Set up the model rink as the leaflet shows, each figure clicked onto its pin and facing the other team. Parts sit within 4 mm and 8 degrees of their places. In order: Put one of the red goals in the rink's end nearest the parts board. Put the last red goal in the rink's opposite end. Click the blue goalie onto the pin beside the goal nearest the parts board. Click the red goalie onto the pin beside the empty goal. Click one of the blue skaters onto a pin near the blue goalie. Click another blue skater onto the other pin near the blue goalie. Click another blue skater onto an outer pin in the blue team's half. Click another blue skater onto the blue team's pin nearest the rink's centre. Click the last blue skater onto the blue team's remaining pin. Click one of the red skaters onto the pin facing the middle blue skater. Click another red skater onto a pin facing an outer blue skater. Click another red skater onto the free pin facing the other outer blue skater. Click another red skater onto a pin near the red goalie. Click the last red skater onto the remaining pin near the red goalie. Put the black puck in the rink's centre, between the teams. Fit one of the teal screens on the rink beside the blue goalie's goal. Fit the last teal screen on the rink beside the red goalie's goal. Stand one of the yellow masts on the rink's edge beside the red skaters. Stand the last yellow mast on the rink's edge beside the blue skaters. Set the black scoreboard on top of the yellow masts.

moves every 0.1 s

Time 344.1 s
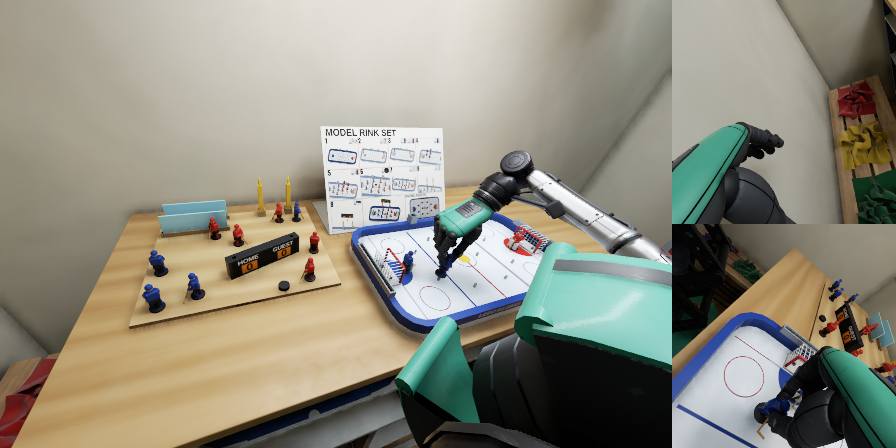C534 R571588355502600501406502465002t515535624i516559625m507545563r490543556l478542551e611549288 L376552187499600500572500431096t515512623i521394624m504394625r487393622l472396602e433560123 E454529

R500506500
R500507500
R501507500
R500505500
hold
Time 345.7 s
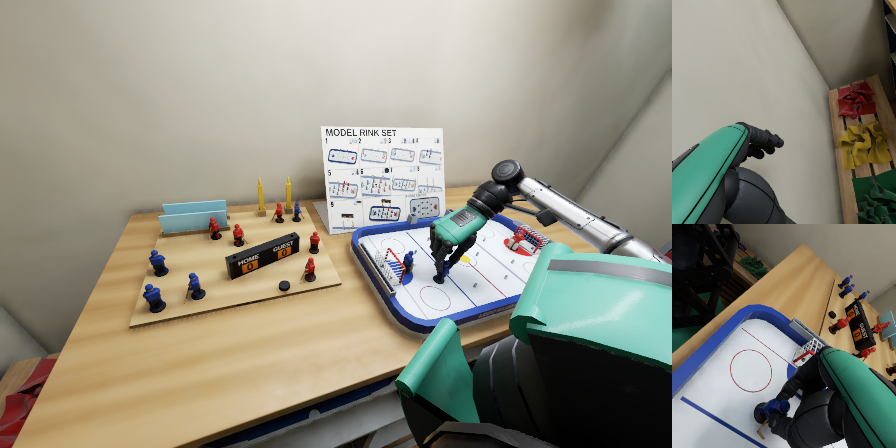C534 R571592355503600501407503463002t515535624i516559625m507545563r490543556l478542551e611549288 L376552186499600500572500431096t515512623i521394624m504394625r487393622l472396602e433560123 E454529

R500497500
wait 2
R500499500t501509497i501492497
Rt500503499i500497499
Rt500499500i500501500
Rt500499500i500501500
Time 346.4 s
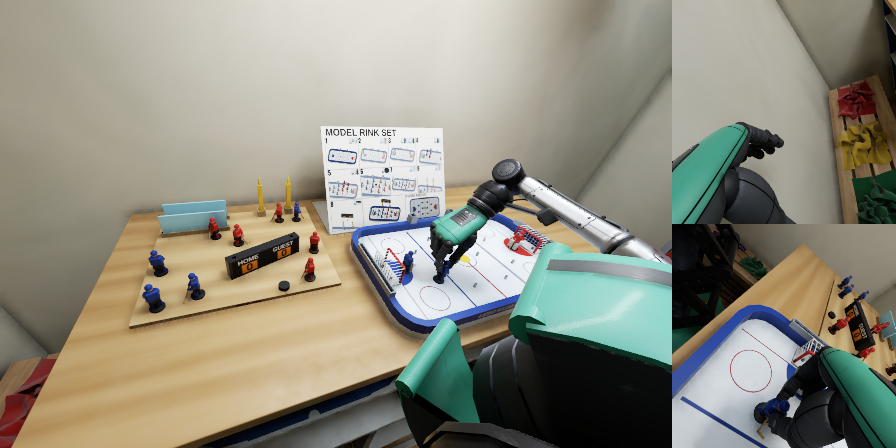C534 R571592355503600501407503463003t515534624i516560625m507545563r490543556l478542551e611549288 L376552186499600500572500431096t515512623i521394624m504394625r487393622l472396602e433560123 E454529

Rt500498500i500502500
R500498500t500498500i500502500
R500489500t500494500i499505500m500500502r500499501l500499501
R498478500t500490500i499509500m500498504r500497503l500500503
R492470498500499500500m499499507r500498506l500499504e498500505
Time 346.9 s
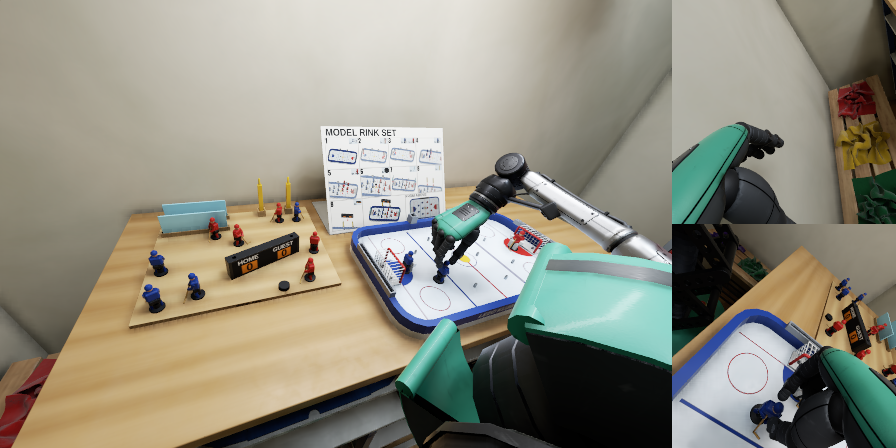C534 R571588355503600501407503463012t515528624i515566625m507544565r490541557l478541552e611548288 L376552186499600500572500431096t515512623i521394624m504394625r487393622l472396602e433560123 E454529

R482470496i500505500m499500504r500500505l501497504
R466479494500498500500m500500503r500500503l501498505
R451490491500497500500m500500502r500500502
R443497489500496501500m500500502r500500502
R443499489500496501500m500500502r500500502l500500502
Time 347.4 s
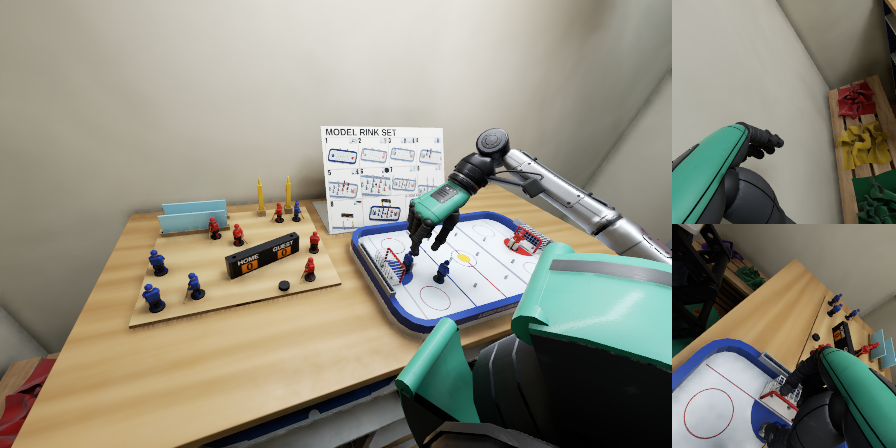C534 R553579351503600501409503459020t515522624i515571625m506543570r490540563l478539558e610547293 L376551186499600500572500431096t515512623i521394624m504394625r487393622l472396602e433560123 E454529

R443499489500496501500m500500502r500500502e492496521
R443499489500496501500m500500502r500500502e487497523
R443500489500496502500m500500502l501500500
R443499489500496502500m500500502
R443500488499496501500m500501502
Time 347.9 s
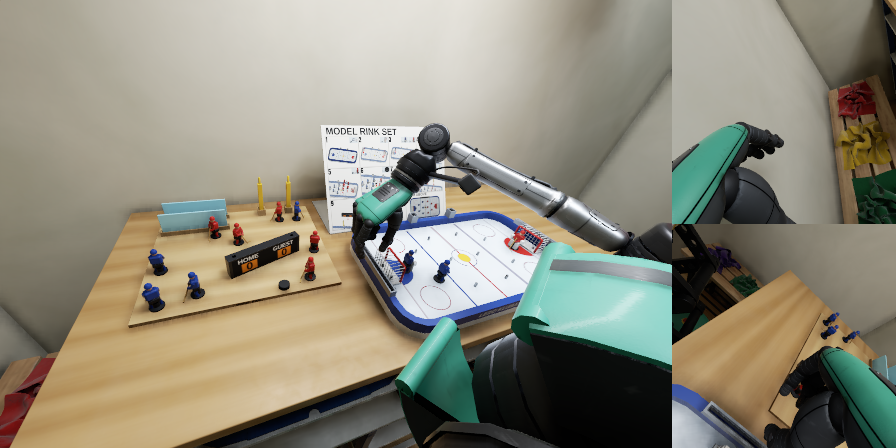C534 R524578345502600501412503453020t515522624i515571625m506543573r490540566l479539560e604543305 L376551186499600500572500431096t515512623i521394624m504394625r487393622l472396602e433559123 E454529

R443500489500496501500
R442500489500496501500
R442500489500496502500
R443501489500496502500
R443501490500496502500
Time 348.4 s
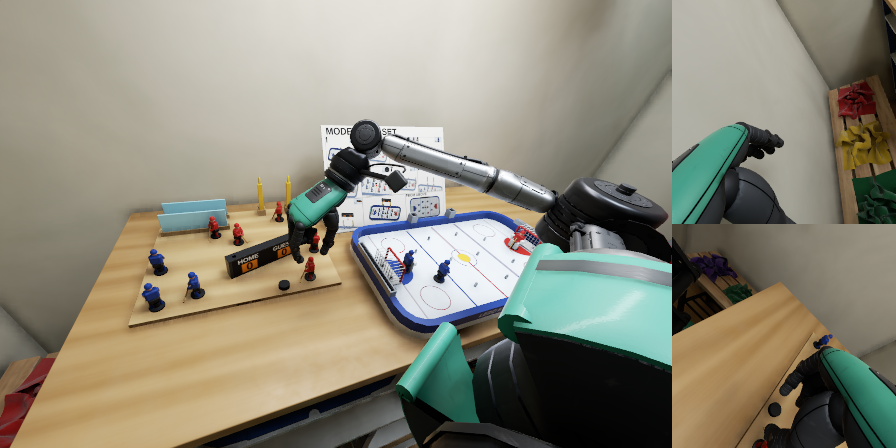C534 R495578339502600500416501446020t515522624i515571625m506544574r490541566l479539559e589537322 L376551186499600500572500431096t515512623i521394624m504394625r487393622l472396602e433559123 E454529

R443501490500497501500e458487529
R442501490500497501500e455484526
R443501490501496501500
R443502490501496502500
R443503489500496502500
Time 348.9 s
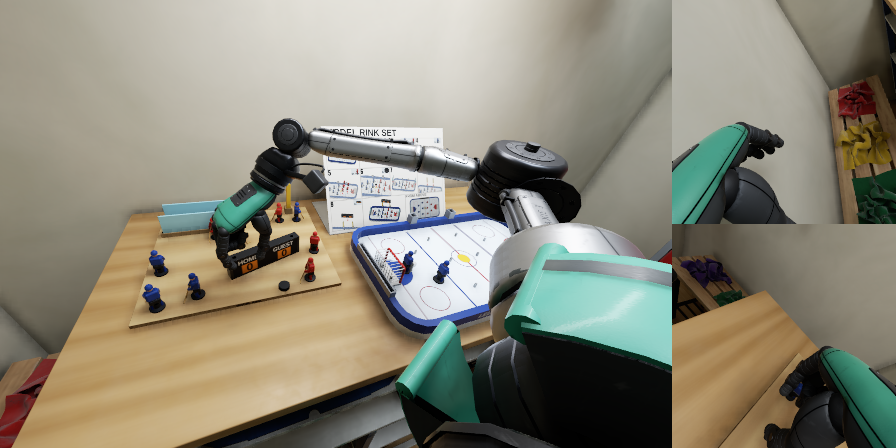C534 R466579333501600500420501440020t515522624i515571625m506544574r490541566l479539559e565531334 L376552186499600500572500431096t515512623i521394624m504394625r487393622l472396602e433560123 E454529

R442504490500497502500
R443506490500496501500
R443507490501496501500e445496503
R447509490501497501500
R454511492501497501500
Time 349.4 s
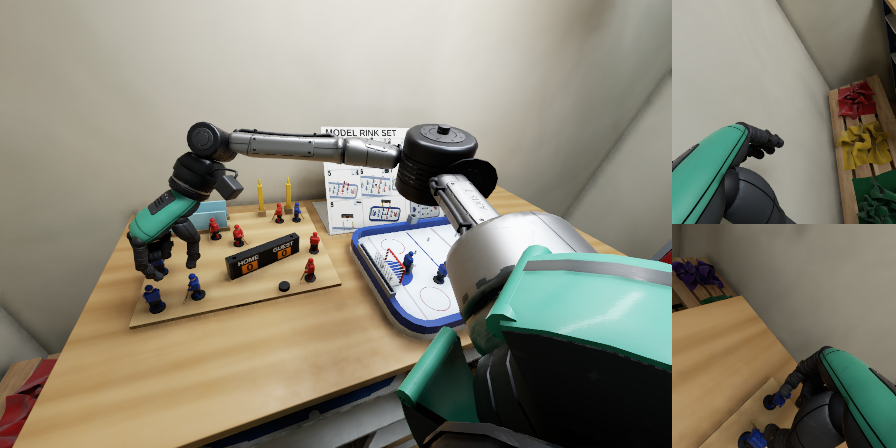C534 R437582327500600500424500435020t515522624i515571625m506544574r490540566l479539559e537530337 L376552187499600500572500431096t515512623i521394624m504394625r487393622l472396602e433560123 E454529

R467514495500498501500
R479514498
R490510500
R497504500
hold
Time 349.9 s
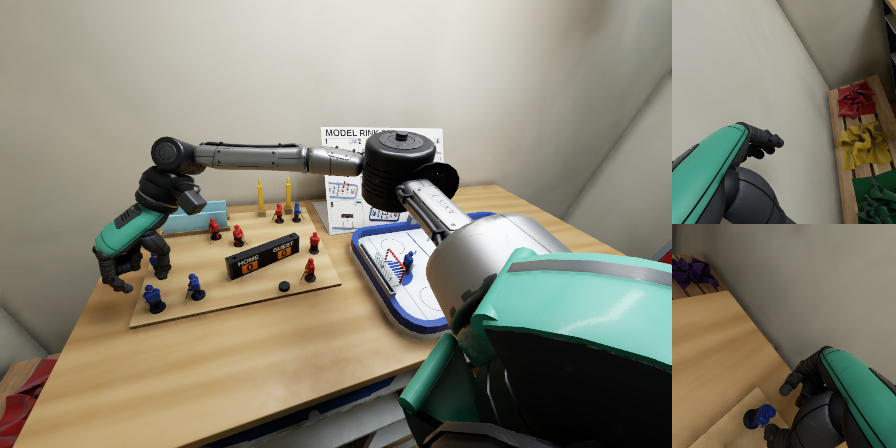C534 R427588325500600500425499434020t515522624i515571625m506544574r490541566l479539559e526533336 L376552187499600500572500431096t515512623i521394624m504394625r487393622l472396602e433560123 E454529

hold
R500509500500499501500
R500519500
R501521500
R501515500e499502500
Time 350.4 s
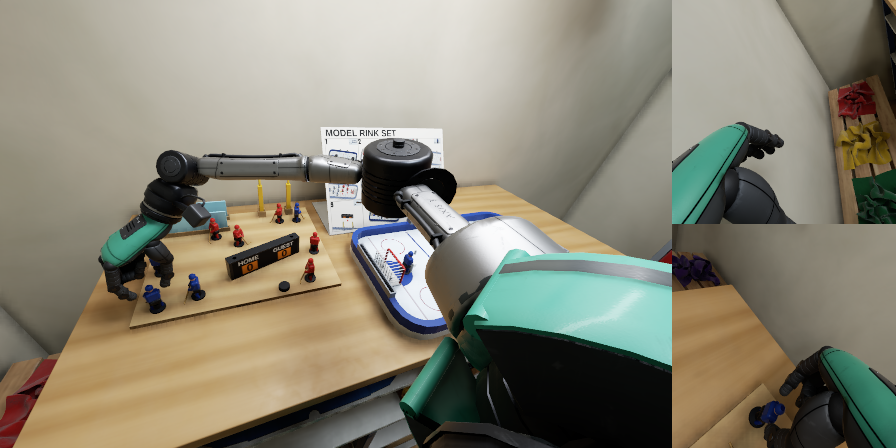C534 R427593325499600500426499433020t515522624i515571625m506544574r490540566l479539559e526536336 L376552187499600500572500431096t515512623i521394624m504394625r487393622l472396602e433560123 E454529

R501508500e499499500
Re500500500
R500500500
hold
R500500500
hold
R500500500500499500500t500505500i500495500
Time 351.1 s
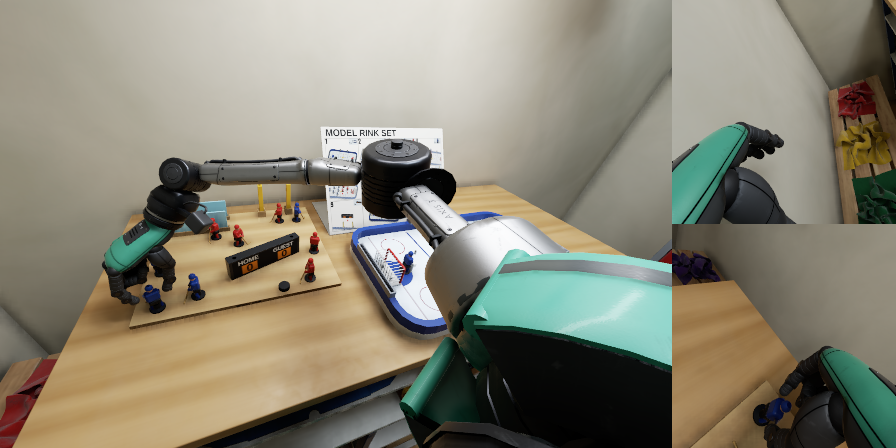C534 R427596325499600500426499433020t515522624i515571625m506544574r490540566l479539559e526536336 L376552187499600500572500431096t515512623i521394624m504394625r487393622l472396602e433560123 E454529

R500501500500498500500
Ri500495500
R500501500500499500500t500504500i500495500
Ri500495500
Rt500504500i500495500
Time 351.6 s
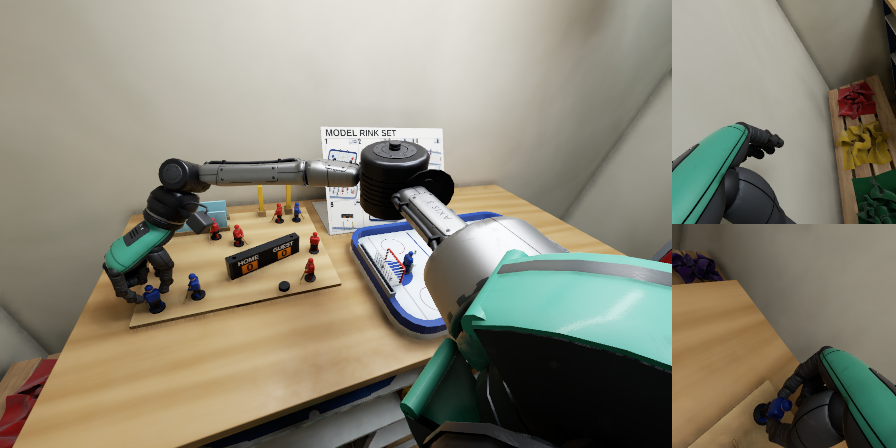C534 R427596325499600500427499432010t515529624i515564626m506544574r490541566l479539559e525537336 L376552187499600500572500431096t515512623i521394624m504394625r487393622l472396602e433560123 E454529

Rt500501500
Rt501505499i501494498m500500499
R500499500t501511497i502489496m500500497r500500497l500500498
R500497500t502516495i503485495
R500492500m500500497r500500497l501500497
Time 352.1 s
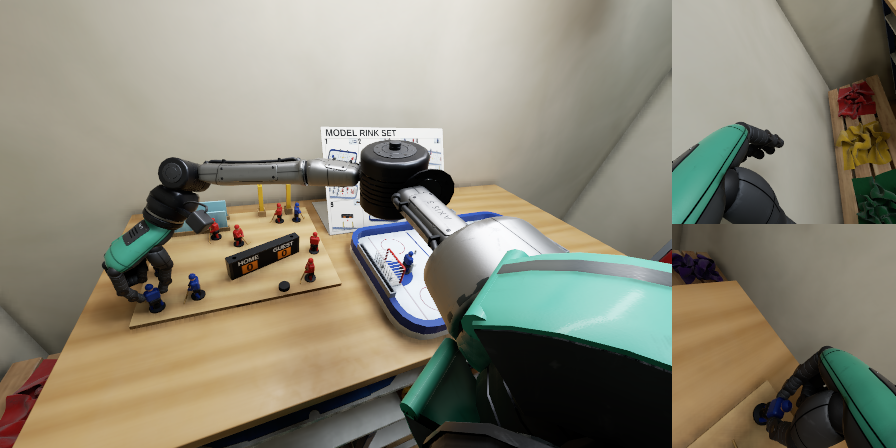C534 R427595325499600500427499432008t515530624i516562625m507544572r490540563l479539558e525537336 L376552187499600500572500431096t515512623i521394624m504394625r487393622l472396602e433560123 E454529

R501484500500501500500t501516495m500500497r500500497
R507474502500503500500t501515496i502485495m500500497l501501497
R514463506500506500500t501514496m500500497r500500497
R525459510500510500500e533479503
R537462514500515500500m500500497r500501497l500500498e547480502
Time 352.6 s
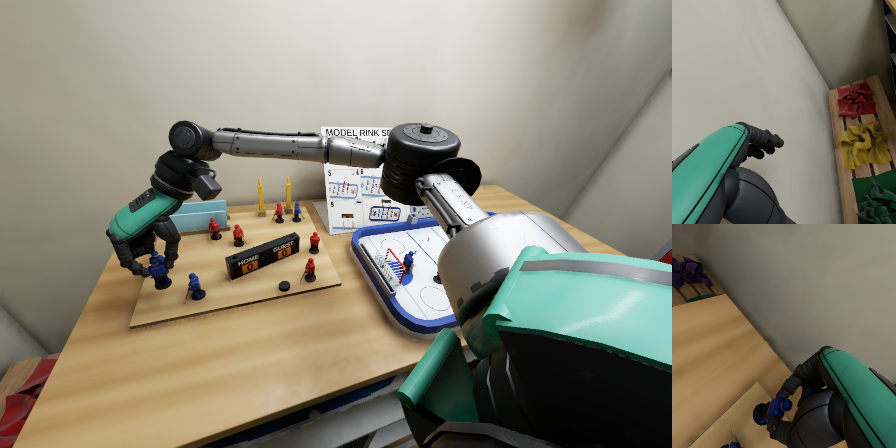C534 R435580328498600500420499440008t515530624i516562625m507544568r490540560l479540554e533530337 L376552187500600500572500431096t515512623i521394624m504394625r487393622l472396602e433560123 E454529

R546471517500519500500e555486500
R552479519500521500500m500500497r500501498l500500498e562493495
R554487520499522499500
R555490520499523499500t502515496m500500497r499501498l500501499
R556497520499523499500
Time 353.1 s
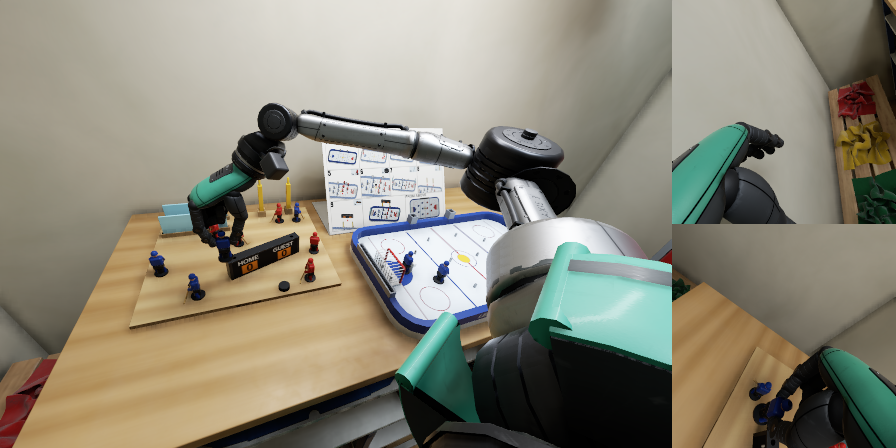C534 R461572338498600500403498474008t515531624i516562625m507544564r490542557l479541552e564528334 L376552187499600500572500431096t515512623i521394624m504394625r487393622l472396602e433560123 E454529

R556498521500523499500
R555499521500523499500m500501499r500501499l500501499
R555499521500523499500
R556499521500523499500
R556500521500523499500
